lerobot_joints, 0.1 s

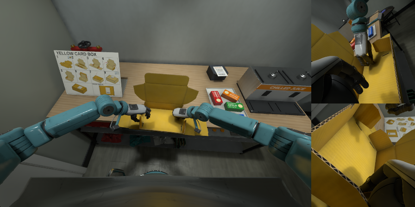R joints 42 37 -74 83 49 -29 -26, 477 -145 780, 29 -11 -95, 36 93 0, 0, tips 15 38 124, 21 52 126, 4 52 124. L joints 41 40 -65 103 60 -42 -16, 414 70 876, 6 -13 -99, -39 91 -14, 36, tips 15 -21 124, 21 -73 125, 4 -72 125. Torso joints 385. Base. Head 0 54. Camera 116 0 1432, 58 0 -81, 0 -100 0
{"right_j1.pos": 42.1, "right_j2.pos": 36.9, "right_j3.pos": -74.1, "right_j4.pos": 83.4, "right_j5.pos": 48.8, "right_j6.pos": -28.6, "right_j7.pos": -25.8, "right_grip.pos": 0, "right_thumb_x.pos": 15.0, "right_thumb_y.pos": 38.3, "right_thumb_z.pos": 124.1, "right_index_x.pos": 20.9, "right_index_y.pos": 51.9, "right_index_z.pos": 125.8, "right_middle_x.pos": 4.2, "right_middle_y.pos": 52.2, "right_middle_z.pos": 124.0, "left_j1.pos": 40.6, "left_j2.pos": 39.6, "left_j3.pos": -65.0, "left_j4.pos": 103.3, "left_j5.pos": 60.5, "left_j6.pos": -42.3, "left_j7.pos": -16.4, "left_grip.pos": 38, "left_thumb_x.pos": 15.4, "left_thumb_y.pos": -21.2, "left_thumb_z.pos": 124.3, "left_index_x.pos": 21.2, "left_index_y.pos": -72.6, "left_index_z.pos": 125.3, "left_middle_x.pos": 3.9, "left_middle_y.pos": -72.3, "left_middle_z.pos": 125.2, "t1.pos": 385.3, "forward.pos": 0.0, "left.pos": 0.0, "turn_left.pos": 0.0, "pan.pos": 0.0, "tilt.pos": 54.5}

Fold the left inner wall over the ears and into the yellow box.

{"right_j1.pos": 42.3, "right_j2.pos": 35.9, "right_j3.pos": -75.0, "right_j4.pos": 80.7, "right_j5.pos": 50.6, "right_j6.pos": -27.0, "right_j7.pos": -27.8, "right_grip.pos": 0, "right_thumb_x.pos": 16.0, "right_thumb_y.pos": 48.7, "right_thumb_z.pos": 120.6, "right_index_x.pos": 20.1, "right_index_y.pos": 43.5, "right_index_z.pos": 122.8, "right_middle_x.pos": 4.3, "right_middle_y.pos": 52.3, "right_middle_z.pos": 123.8, "left_j1.pos": 40.7, "left_j2.pos": 39.4, "left_j3.pos": -65.1, "left_j4.pos": 102.8, "left_j5.pos": 60.8, "left_j6.pos": -42.3, "left_j7.pos": -16.6, "left_grip.pos": 38, "left_thumb_x.pos": 14.8, "left_thumb_y.pos": -21.4, "left_thumb_z.pos": 124.1, "left_index_x.pos": 21.2, "left_index_y.pos": -72.6, "left_index_z.pos": 125.3, "left_middle_x.pos": 3.9, "left_middle_y.pos": -72.1, "left_middle_z.pos": 125.6, "t1.pos": 385.1, "forward.pos": 0.0, "left.pos": 0.0, "turn_left.pos": 0.0, "pan.pos": 0.0, "tilt.pos": 54.5}
